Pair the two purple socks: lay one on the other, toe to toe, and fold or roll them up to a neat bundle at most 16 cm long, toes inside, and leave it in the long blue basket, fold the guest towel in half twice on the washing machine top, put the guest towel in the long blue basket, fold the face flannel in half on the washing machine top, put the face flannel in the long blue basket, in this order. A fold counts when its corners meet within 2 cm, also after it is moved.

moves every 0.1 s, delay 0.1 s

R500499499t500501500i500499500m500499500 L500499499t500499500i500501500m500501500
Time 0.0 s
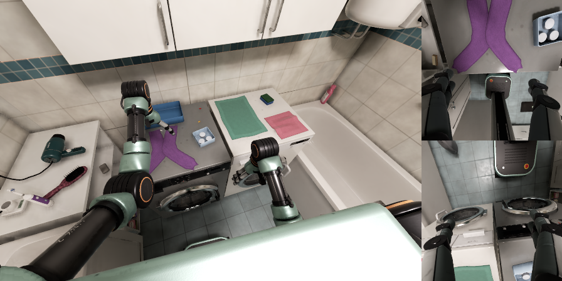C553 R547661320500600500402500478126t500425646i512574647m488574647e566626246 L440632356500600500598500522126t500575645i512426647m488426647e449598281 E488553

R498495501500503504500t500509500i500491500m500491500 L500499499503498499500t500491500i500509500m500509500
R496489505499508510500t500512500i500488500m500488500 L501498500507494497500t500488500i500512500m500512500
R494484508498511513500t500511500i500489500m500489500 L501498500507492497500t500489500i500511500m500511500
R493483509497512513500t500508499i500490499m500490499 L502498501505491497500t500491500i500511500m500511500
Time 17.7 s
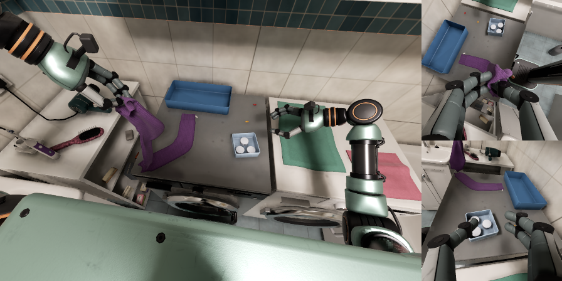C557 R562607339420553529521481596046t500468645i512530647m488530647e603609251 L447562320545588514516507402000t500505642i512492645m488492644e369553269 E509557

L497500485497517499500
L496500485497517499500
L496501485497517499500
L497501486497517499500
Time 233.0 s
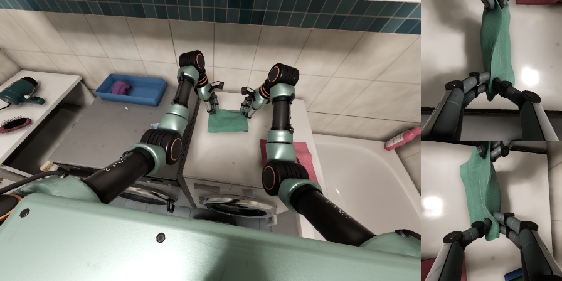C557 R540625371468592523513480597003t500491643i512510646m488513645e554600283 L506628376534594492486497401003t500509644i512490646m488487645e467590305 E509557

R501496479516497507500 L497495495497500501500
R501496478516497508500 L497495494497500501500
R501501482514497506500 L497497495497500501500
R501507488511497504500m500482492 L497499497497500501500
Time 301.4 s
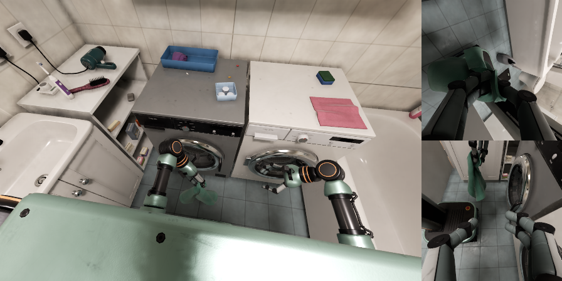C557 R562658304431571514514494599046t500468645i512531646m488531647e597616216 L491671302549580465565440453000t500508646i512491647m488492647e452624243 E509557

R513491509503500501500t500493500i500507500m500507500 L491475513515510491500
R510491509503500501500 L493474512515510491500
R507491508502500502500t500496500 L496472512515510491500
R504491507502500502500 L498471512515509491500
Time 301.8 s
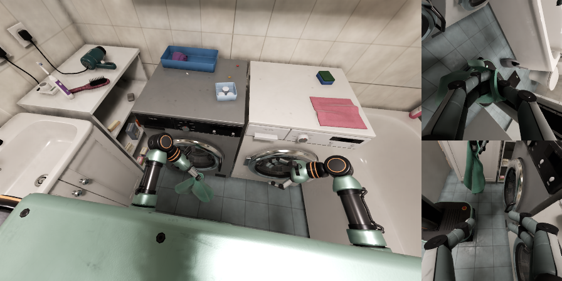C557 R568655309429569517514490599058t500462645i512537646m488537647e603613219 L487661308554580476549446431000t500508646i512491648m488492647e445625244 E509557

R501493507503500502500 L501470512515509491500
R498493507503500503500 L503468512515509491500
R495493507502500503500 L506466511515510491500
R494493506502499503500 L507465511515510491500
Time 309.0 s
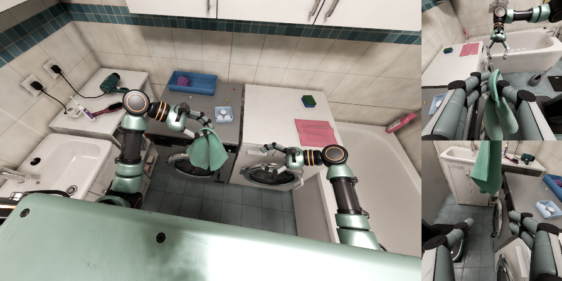C557 R560644320418553522514480597060t500461645i512538646m488538647e598616228 L499604329584553499486520403000t500506646i512492648m488492647e435620268 E509557

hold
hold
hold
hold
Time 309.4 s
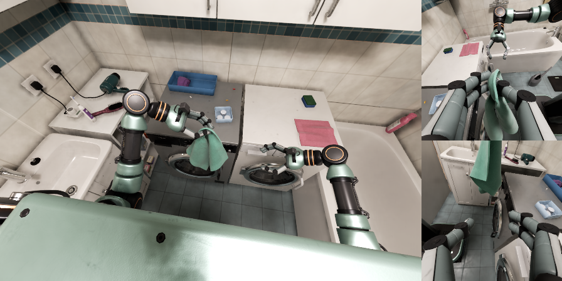C557 R560644320418553522514480597060t500461645i512538646m488538647e598616228 L499604329584553499486520403000t500506646i512492648m488492647e435620268 E509557

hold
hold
B504499500
B513495500
B527489500
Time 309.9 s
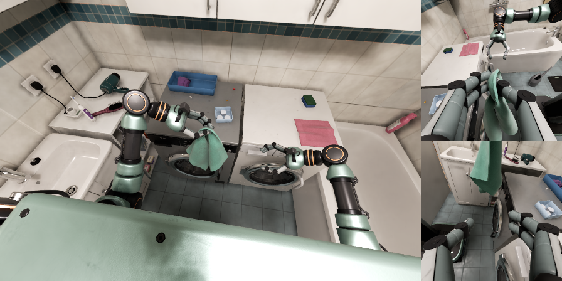C557 R560644321418553522514480597060t500461645i512538646m488538647e598616229 L499604329585553499486520403000t500506646i512492648m488492647e435620268 E509557

L502500503500500500500 B540484500
B549481500
B555478500
L502501503 B556478500
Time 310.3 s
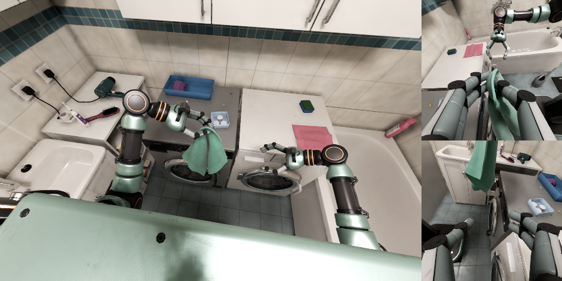C557 R560644321418553523514480597060t500461645i512538646m488538647e599617230 L500603330585553499487520403000t500506646i512492648m488492647e436621270 E509557

B555478500
B551480500
B544483500
B532488500
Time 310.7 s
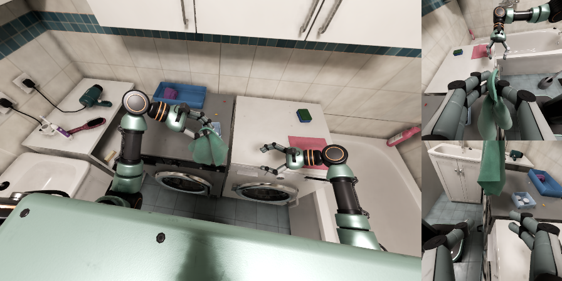C557 R559644320418553522514480597060t500461645i512538646m488538647e598616227 L499604328585553499486520403000t500506646i512492648m488492647e435620267 E509557

B518493499
B507496500
B505492500
B510481500
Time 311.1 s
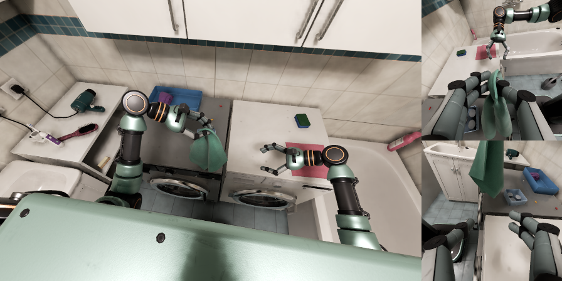C558 R559644319418553522514481597060t500461645i512538646m488538647e597616225 L499604327584554499486520403000t500506646i512492648m488492647e433620265 E509557

B518469500
B525458501
B531451501
B533446501
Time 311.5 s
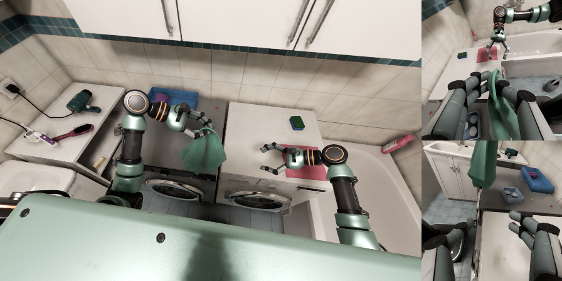C557 R561643321418553523514480597060t500461645i512538646m488538647e601616230 L500604330585553499487520403000t500506646i512491648m488492647e438621270 E509557

B533446501
B531449501
B528454501
B523462500
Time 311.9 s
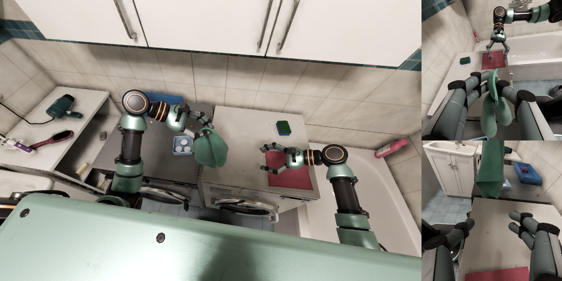C557 R559644320418553522514480597060t500461645i512538646m488538647e597616228 L499604329584554499486520403000t500506646i512492648m488492647e434620267 E509557

B516473500
B510484500
hold
hold
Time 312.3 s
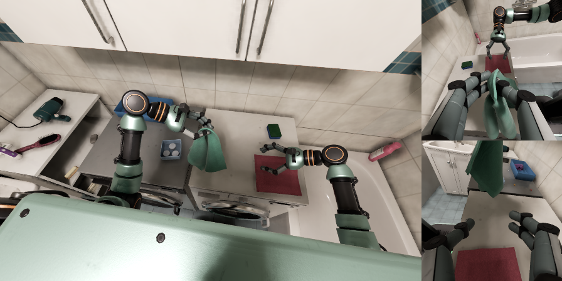C557 R558644320418553522514481597060t500461645i512538646m488538647e596616227 L498604328584554499486520403000t500506646i512492648m488492647e432620266 E509557

hold
hold
hold
hold
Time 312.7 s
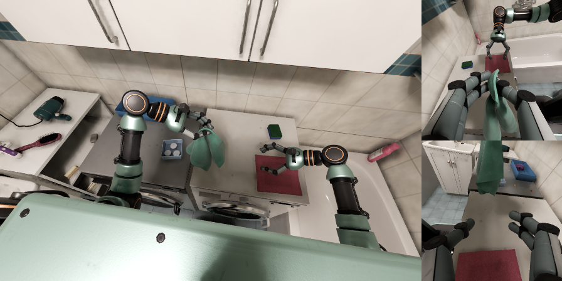C557 R560644321418553522514480597060t500461645i512538646m488538647e600616229 L500604329585553499486520403000t500506646i512491648m488492647e436620268 E509557

hold
hold
hold
hold
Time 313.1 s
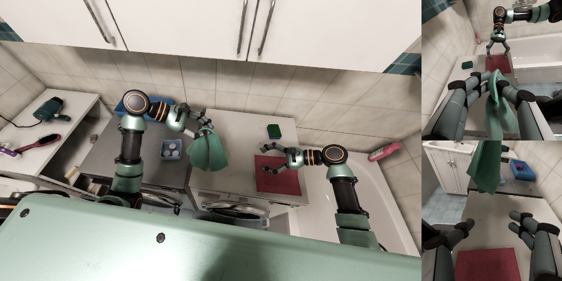C557 R559644320418553522514480597060t500461645i512538646m488538647e598616228 L499604329585553499486520403000t500506646i512492648m488492647e434620267 E509557

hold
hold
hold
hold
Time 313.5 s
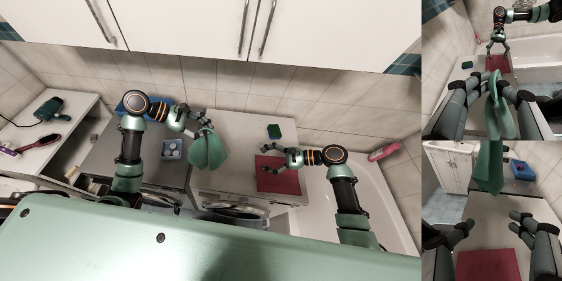C557 R560644320418553522514480597060t500461645i512538646m488538647e598616228 L499604329585553499486520403000t500506646i512491648m488492647e435620268 E509557

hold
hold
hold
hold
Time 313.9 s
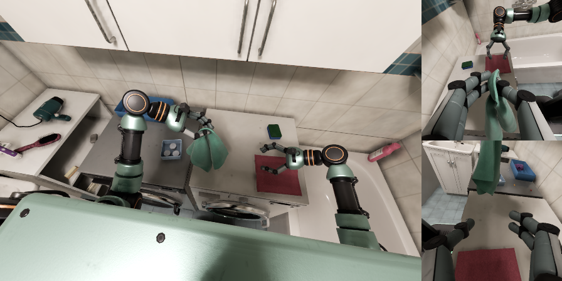C557 R560644320418553522514480597060t500461645i512538646m488538647e598616228 L499604329585553499486520403000t500506646i512492648m488492647e435620268 E509557

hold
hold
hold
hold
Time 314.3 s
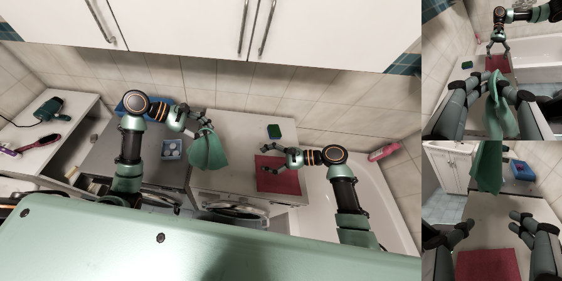C557 R560644320418553522514480597060t500461645i512538646m488538647e598616228 L499604329585553499486520403000t500506646i512492648m488492647e435620268 E509557

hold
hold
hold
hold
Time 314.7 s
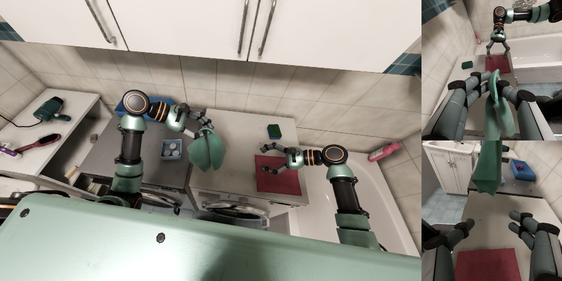C557 R560644320418553522514480597060t500461645i512538646m488538647e598616228 L499604329585553499486520403000t500506646i512492648m488492647e435620268 E509557

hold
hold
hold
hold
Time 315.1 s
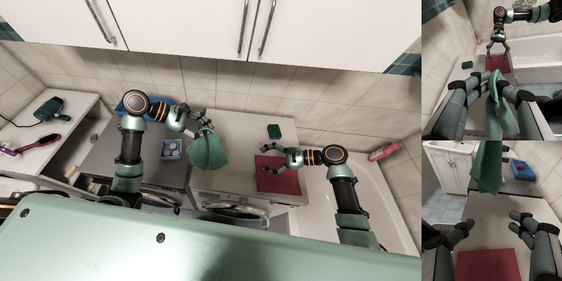C557 R560644320418553522514480597060t500461645i512538646m488538647e598616228 L499604329585553499486520403000t500506646i512492648m488492647e435620268 E509557

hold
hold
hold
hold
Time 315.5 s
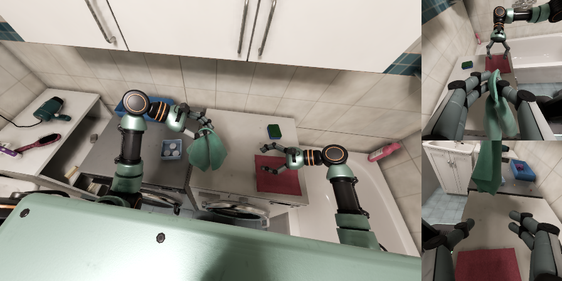C557 R560644320418553522514480597060t500461645i512538646m488538647e598616228 L499604329585553499486520403000t500506646i512492648m488492647e435620268 E509557

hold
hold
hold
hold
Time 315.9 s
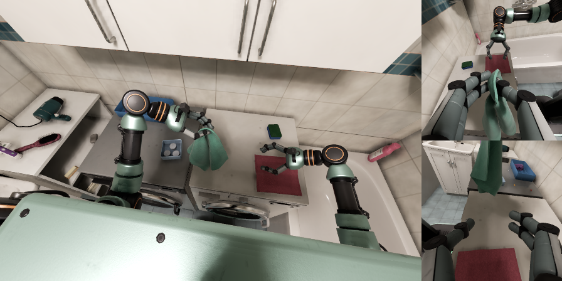C557 R560644320418553522514480597060t500461645i512538646m488538647e598616228 L499604329585553499486520403000t500506646i512492648m488492647e435620268 E509557

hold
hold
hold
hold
